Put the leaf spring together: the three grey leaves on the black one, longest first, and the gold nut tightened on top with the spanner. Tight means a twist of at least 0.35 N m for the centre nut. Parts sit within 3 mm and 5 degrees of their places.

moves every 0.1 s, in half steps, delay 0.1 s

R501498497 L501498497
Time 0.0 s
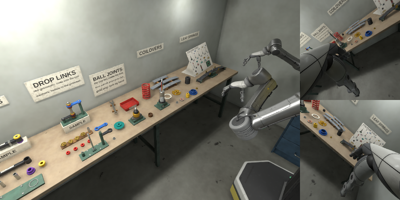C537 R714675596500600500427500568103t509490633i525612635m507613635r489613631e801664540 L633676487500600500573500432104t509510633i525388635m506387635r489387631e609661401

L487494491500496500500
L468486483500488500500
L441478471500476500500
L419470462500468500500
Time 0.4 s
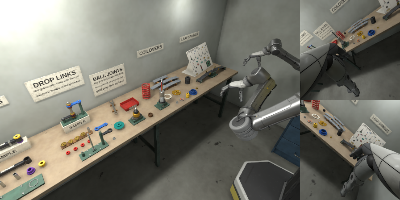C537 R714675596500600500427500568103t509490633i525612635m507613635r489613631e801664540 L629674485500600500577500436104t509510633i525388635m506387635r489387631e608660399

L404466457501462502500e479474464
L398464456501460502500e468458461
L397464454500460500500e457438459
L397462454498460501500e453426459
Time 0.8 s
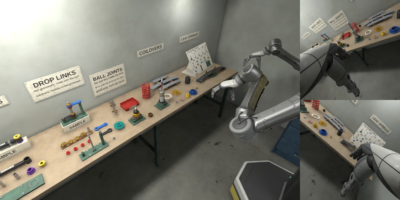C537 R714675596500600500427500568103t509490633i525612635m507613635r489613631e801664540 L609667477500600500591500459104t509510633i525388635m506387635r489387631e604655392

L397460454499460503500e458424460
L397462454499460503500e466430462
L400464455501460502500e471432466
L406464458500462500500e470418467
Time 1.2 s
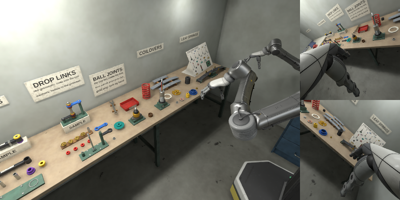C537 R714675596500600500427500568103t509490633i525612635m507613635r489613631e801664540 L587660468500600500599500487104t509510633i525388635m506387635r489387631e595640383

L422468464500468500500e473416472
L442476473499476503500e480428480
L466486484499488503500e489458490
Le495482496
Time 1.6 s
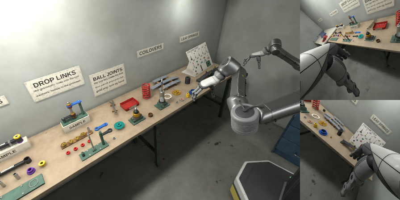C537 R714675596500600500427500568103t509490633i525612635m507613635r489613631e801664540 L572655462500600500600500508104t509510633i525388635m506387635r489387631e590624377

hold
L503498498500500500500
hold
hold
B502500500
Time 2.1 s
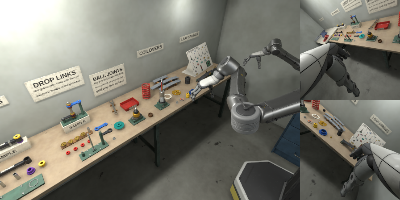C537 R714675596500600500427500568103t509490633i525612635m507613635r489613631e801664540 L571654461500600500600500508104t509510633i525388635m506387635r489387631e590622376

B506500502
B512500504
B519500506
B525500507
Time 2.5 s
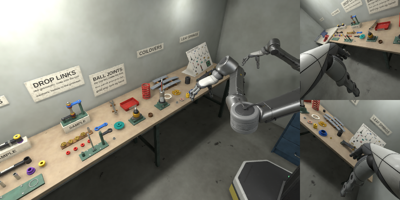C537 R711674598500600500426500568103t509490633i525612635m507613635r489613631e799664542 L569654462500600500600500509104t509510633i525388635m506387635r489387631e588622377

B531501509
L499500498 B536501511
B542501513
B546500514
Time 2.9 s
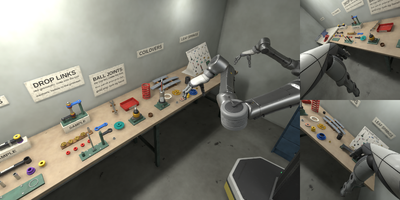C537 R696675606500600500425500566103t509490633i525612635m507613635r489613631e786664551 L557654467500600500599500512104t509510633i525388635m506387635r489387631e580622381

B550501515
B553501516
B556501517
B559501518
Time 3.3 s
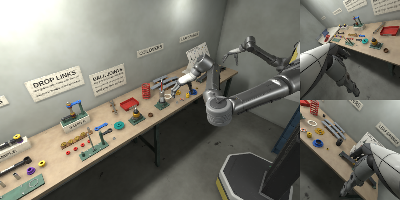C537 R672675618500600500422500562103t509490633i525612635m507613635r489613631e766664567 L540654473500600500599500516104t509510633i525388635m506387635r489387631e567622388

B561501518
B561501518
B561501518
B561502519
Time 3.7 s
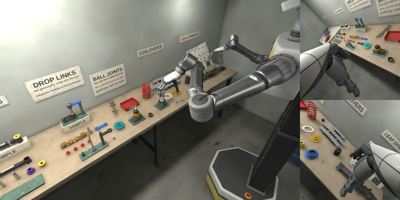C537 R642675631500600500419500558103t509490633i525612635m507613635r489613631e739664585 L518654479500600500598500521104t509510633i525388635m506387635r489387631e550622396

B560502518
B558501517
B555501517
B552501516
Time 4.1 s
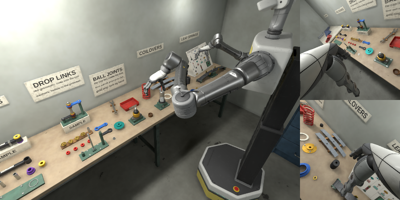C537 R613675642500600500416500554103t509490633i525612635m507613635r489613631e712664601 L497654484500600500596500526104t509510633i525388635m506387635r489387631e533622403

B548501515
B544501513
B540501512
B534500510
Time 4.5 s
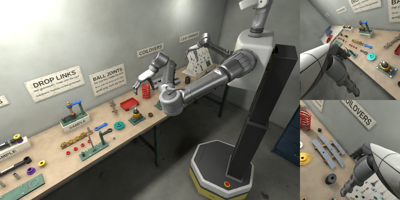C537 R590675650500600500413500550103t509490633i525612635m507613635r489613631e689664613 L480654487500600500595500530104t509510633i525388635m506387635r489387631e519622407

B528500509
B523500507
B517500505
B510500503
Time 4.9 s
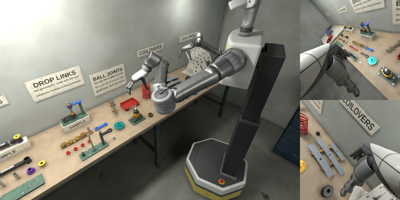C537 R576675654500600500412500548103t509490633i525612635m507613635r489613631e675664621 L470654488500600500594500533104t509510633i525388635m506387635r489387631e510622410

hold
hold
hold
hold
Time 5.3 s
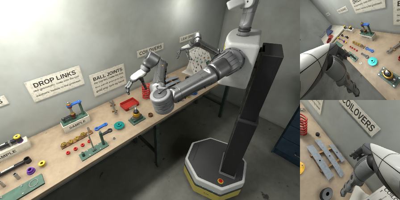C537 R574674654500600500412500548103t509490633i525612635m507613635r489613631e672664622 L469654488500600500594500533104t509510633i525388635m506387635r489387631e509622410

hold
R498498501e493506507 Le496508505
Re491512513 L502498499e494512506
Re490516514 L503496498e493514504
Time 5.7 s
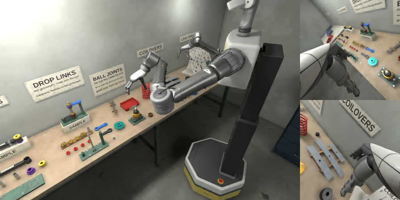C537 R574675655500600500412500548103t509490633i525612635m507613635r489613631e672664622 L469655488500600500594500533104t509510633i525388635m506387635r489387631e508622410

Re488516515 Le493514507
Re487518518 Le493518507
R501496497e486520519 Le493520507
Re486522519 L501496497e492512505
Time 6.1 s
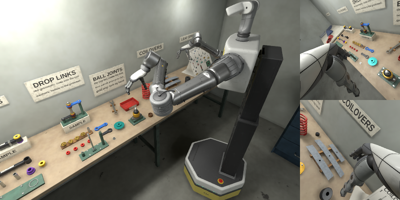C537 R574675655500600500412500548103t509490633i525612635m507613635r489613631e671668625 L469654488500600500594500533104t509510633i525388635m506387635r489387631e507625411

Re486522519 Le490504504
Re485522521 Le491498501
Re483522522 L502498499e492498503
Re482522521 Le492500503
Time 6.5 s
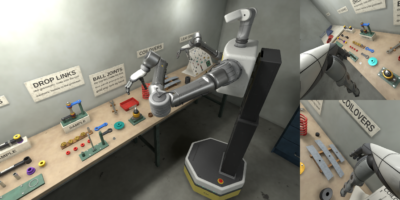C537 R574675654500600500412500548103t509490633i525612635m507613635r489613631e668673629 L469654488500600500594500533104t509510633i525388635m506387635r489387631e506627411

Re482520521 Le495502503
Re484520520 Le495504503
R502498499e483520518 Le495504503
Re485516514 Le498504504
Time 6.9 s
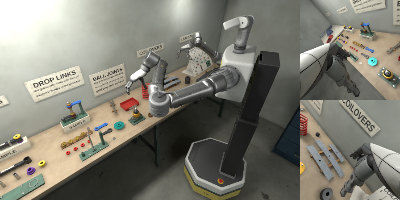C537 R574675654500600500412500548103t509490633i525612635m507613635r489613631e666677633 L469654488500600500594500533104t509510633i525388635m506387635r489387631e505627411

Re487512513 Le498504504
Re489510509 L502500499e498504504
Re491510508 Le499504503
R502500499
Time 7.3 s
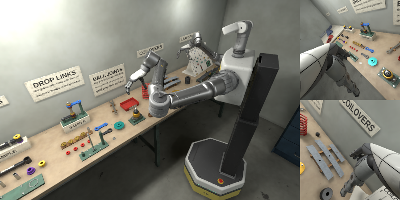C537 R574674655500600500412500548103t509490633i525612635m507613635r489613631e664680635 L469654488500600500594500533104t509510633i525388635m506387635r489387631e504628411

L502500496
hold
hold
L502500499
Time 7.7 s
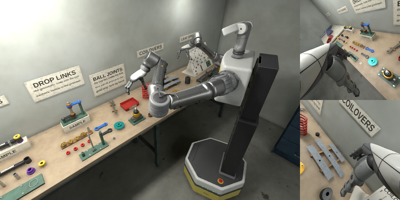C537 R574675655500600500412500548103t509490633i525612635m507613635r489613631e663681636 L469654488500600500594500533104t509510633i525388635m506387635r489387631e505627411

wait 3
Rr500489501
Rr499455493
Ri501500500r499436468
Rr500445443
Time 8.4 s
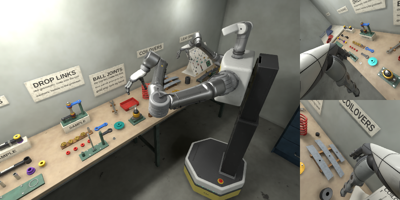C537 R574675655500600500412500548103t509490633i525612635m507613635r488598632e663681636 L469654488500600500594500533104t509510633i525388635m506387635r489387631e505628411

Rr501474448
hold
hold
R499500498t500502501i500499500
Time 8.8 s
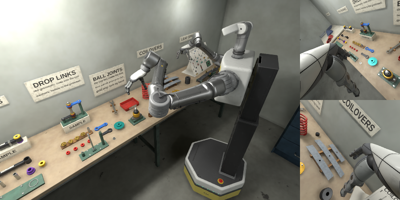C537 R574675655500600500412500548103t509490633i526612635m507613635r489544574e663681636 L469654488500600500594500533104t509510633i525388635m506387635r489387631e505628411

R483510496500504500500t501506501i500496501m500496500r500500499e495492508
R465524497500510500500t501509501i500493501m500493500e489486512
R440542496500516500500t502510500i500490500m500490500e465500505
R423556495500520500500t501507500i500489500m500489500
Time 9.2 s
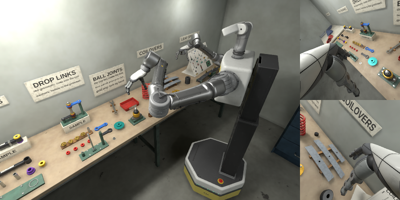C537 R570677654500600500414500551098t509494634i526608636m507609635r489544572e663679637 L469654488500600500594500533104t509510633i525388635m506387635r489387631e504628411

R413564494501522502500i500491499m500489500
R410566493501524502500t501502499i500491500m500489500
R410566493501524502500t501506500i500490500m500489500
R412568492501524502500t501509500i500495500m500495500
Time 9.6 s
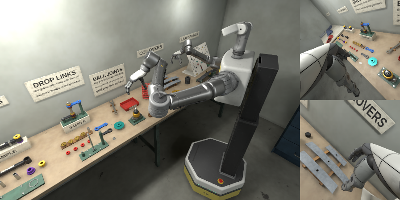C537 R553690654501600499423501563077t511502634i526595635m506596635r489544571e649684635 L469654488500600500594500533104t509510633i525388635m506387635r489387631e504628411

R416574492501522502500t502510500i500496500m500495500
R425580494501520502500t500501500i500498500
R440584496503516501500t500512499i499491499m500490498r500500498e446538456
R455586496503512501500t500501500i500498500m500499500r500499500e462540455
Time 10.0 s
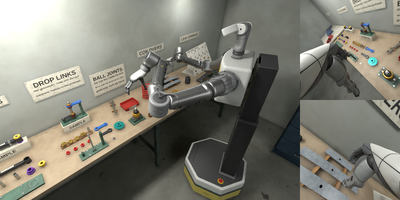C537 R536705653501600499434501575061t512511634i526589636m506588635r489544571e633691629 L469654488500600500594500533104t509510633i525388635m506387635r489387631e505628411

R471586495501508502500
R482584497t500498500r500500501
R492570498501502502500i500502500
R499550498
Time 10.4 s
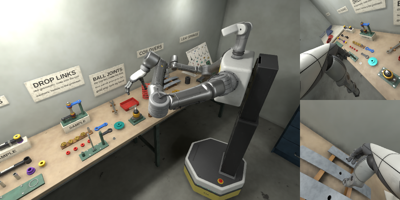C537 R528723653501600499439501579057t512513634i526586636m506587635r489543571e628698621 L469654488500600500594500533104t509510633i525388635m506387635r489387631e505628411

R502526499
hold
R502500499
hold
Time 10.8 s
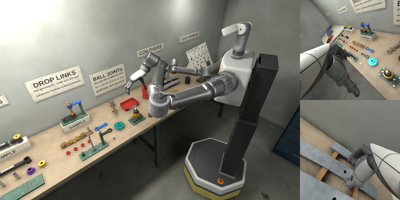C537 R528730653501600500439500579057t513514634i525587635m506587635r489543571e629700619 L469654488500600500594500533104t509510633i525388635m506387635r489387631e505628411

R502500499
R503510501501500502500
R503522501
R503528501
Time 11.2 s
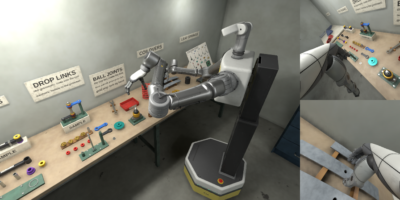C537 R528732653500600500439500579057t513514634i525587635m506587635r489543571e629700619 L469654488500600500594500533104t509510633i525388635m506387635r489387631e505628411

R504526500
R503520501
R502512499
hold
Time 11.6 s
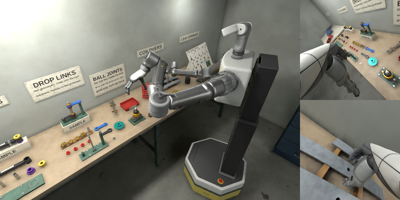C537 R528737653500600500439500579057t513514634i525587635m506587635r489543571e630702617 L469654488500600500594500533104t509510633i525388635m506387635r489387631e505628411

R502500499
Rt500502500i500498500m500498500
Rt501506500i500495500m500495500
Rt501509500i500492500m500491500
Rt502511500i500490500m500490500
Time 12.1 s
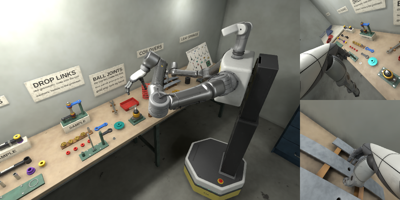C537 R528738653500600500439500579050t513517634i525584635m506584635r489543571e630702617 L469654488500600500594500533104t509510633i525388635m506387635r489387631e505628411

Rt502510500i500489500m500489500
Rt500499500i500495500m500499500
Rt501513497i499494498m500494497r500500499
Rt502527493i498489497m500488495r500500497
Rt504538487i498483495m500483493
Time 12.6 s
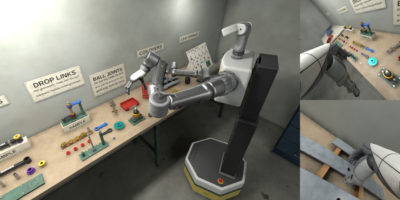C537 R528738653500600500439500579041t514521634i526578636m507579636r489544571e630702617 L469654488500600500594500533104t509510633i525388635m506387635r489387631e505628411

Rt504536488r500500497
Rt504537488i498481495m499481494r500500497
Rt504536488i498481495r500500497
Rt504536488r500500497
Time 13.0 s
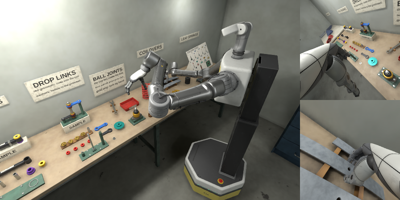C537 R528738653500600500439500579039t514523634i525578635m507578635r489544567e630702617 L469654488500600500594500533104t509510633i525388635m506387635r489387631e505628411

Rt504536487m499481493r500501497
Rt504537487r500501497
Rt504537487r500501497
R502496499t504536488
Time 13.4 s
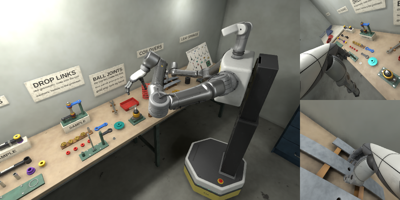C537 R528738653500600500439500579038t514523634i525578635m506578635r489544563e630702617 L469654488500600500594500533104t509510633i525388635m506387635r489387631e505628411

Rt503536488r500501498
Rt503536488
Rt503536487r500502499
Rt503536487
R502488499t503536487
R502474499t503536488
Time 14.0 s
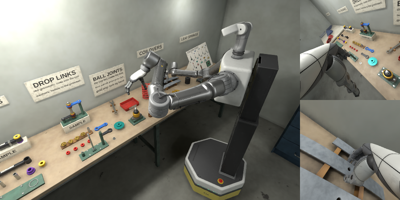C537 R528738653500600500439500579039t514523634i525578635m506578635r489547560e630702617 L469654488500600500594500533104t509510633i525388635m506387635r489387631e505628411

R503450501t503536488
R506422498t503536488
R521402499t503537487e501474528
R542400499t503537487e518474531
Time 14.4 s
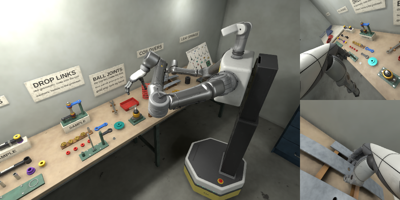C537 R528730653500600500439500579039t514523634i525578635m506578635r489547560e630700619 L469654488500600500594500533104t509510633i525388635m506387635r489387631e505628411

R568416499t503536488e542484528
R593438500t503536488e567494519
R608456502t503536488e585498514
R614468500t503536487e596498510
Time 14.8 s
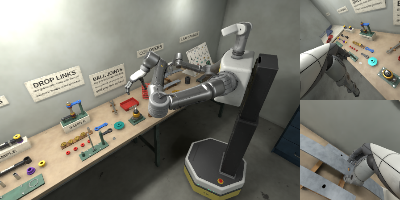C537 R541714653499600501439499579039t514523634i525578635m506578635r489547560e639698624 L469654488500600500594500533104t509510633i525388635m506387635r489387631e505628411

R616474499t503536487e600498505
R616476499499500498500t503536488e603496501
R617478501t503536488e606492494
R618480506t503536488e608486490
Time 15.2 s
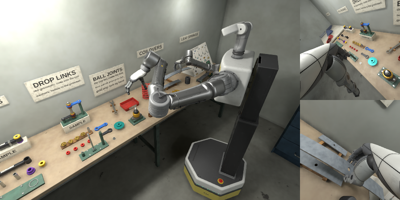C537 R564709653499600501439499579039t514523634i525578635m506578635r489547560e660697624 L469654488500600500594500533104t509510633i525388635m506387635r489387631e505628411

R616482511t503536488e610482487
R617484516t503536488
R616488518t503536488
R615490524t503536487
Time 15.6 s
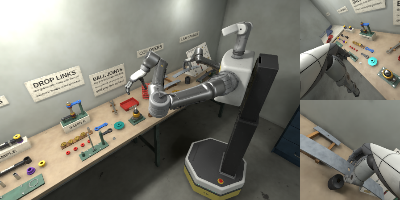C537 R588706655499600500439499579039t514523634i525578635m506578635r489547560e683694621 L469654488500600500594500533104t509510633i525388635m506387635r489387631e505628411

R613494528500498500500t503536488
R610496534t502536488
R607500538t502536488
R606504544t502536487
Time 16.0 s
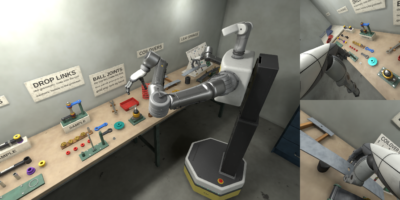C537 R611706661499600500438499578039t514523634i525578635m506578635r489547560e704690611 L469654488500600500594500533104t509510633i525388635m506387635r489387631e504628411

R604506547t502536487
R602508551t502536488
R598510553t502536488
R597512555t502536488
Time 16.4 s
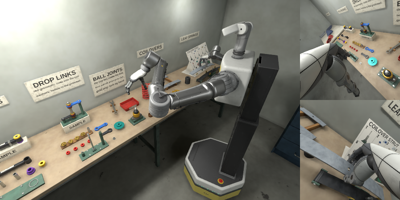C537 R633709671499600500438499578039t514523634i525578635m506578635r489547560e717685602 L469654489500600500594500533104t509510633i525388635m506387635r489387631e504628411

R598512556t502536487
R598512556502500499500t502536488
R592512551t502536488
R580512544t502536488
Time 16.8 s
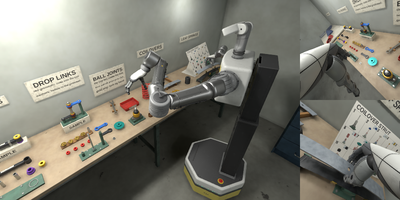C537 R653713683499600500437499578039t514523634i525578635m506578635r489547560e724681597 L469654489500600500594500533104t509510633i525388635m506387635r489387631e504628411

R558516532t502536487
R532522517t502536487
R512520504t502536488
R502506499t502536488
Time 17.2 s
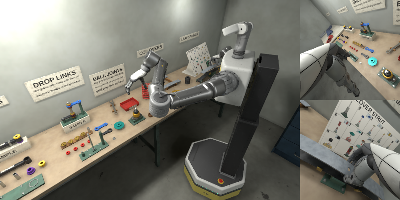C537 R666718691499600500438499578039t514523634i525578635m506578635r489547560e726679596 L469654489500600500594500533104t509510633i525388635m506387635r489387631e504628411

Rt502536488
Rt502536487
Rt502536488
Rt502536488
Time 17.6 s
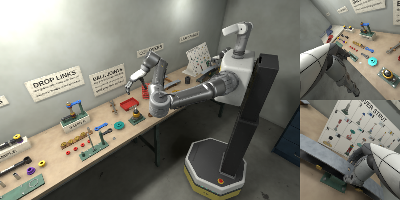C537 R666720691499600500438499578039t514523634i525578635m506578635r489547560e726680596 L469654489500600500594500533104t509510633i525388635m506387635r489387631e504628411

Rt502536488
R500490496t502536488
Rt501536487
Rt501536487
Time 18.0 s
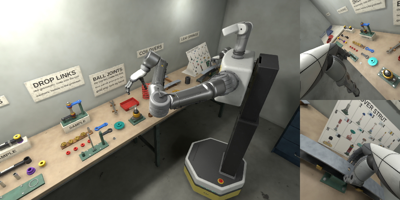C537 R666720691499600500438499578039t514523634i525578635m506578635r489547560e726680596 L469654489500600500594500533104t509510633i525388635m506387635r489387631e504628411

Rt501536488
Rt501536488
R501494497t501536488
R501498497501498497500t501536487
R500504496501496497500t501536487
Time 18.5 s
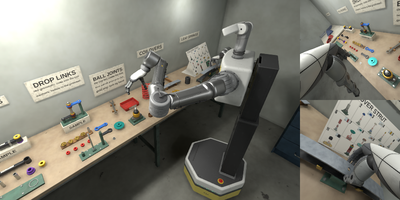C537 R666720691499600500438499578039t514523634i525578635m506578635r489547560e726680596 L469654489500600500594500533104t509510633i525388635m506387635r489387631e504628411

R500510496t501536488
R500516496t501536488
R501524497t501536488
R501530497502500499500t501536487
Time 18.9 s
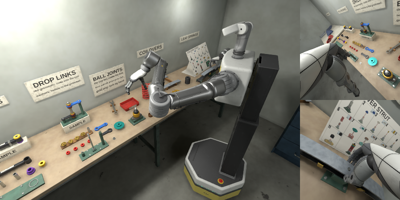C537 R666724691501600500436500577039t514523634i525578635m506578635r489547560e725681596 L469654489500600500594500533104t509510633i525388635m506387635r489387631e504628411

R501526497t501536487
R501520497t500528492i499486497m500486495
R501506497t500510498i500495499m500495498
Rt500499500i500501500m500501500
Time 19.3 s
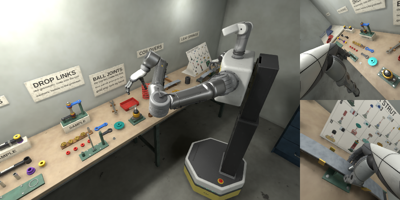C537 R666730691501600501436500577039t514523634i525578635m506578635r489547560e723684595 L469654489500600500594500533104t509510633i525388635m506387635r489387631e504628411

hold
Ri500501500m500501501
Rt500500499i500501500m500501501
Rt500498500i500503500m500503501
Rt499494500i500507500m500508500r500499503
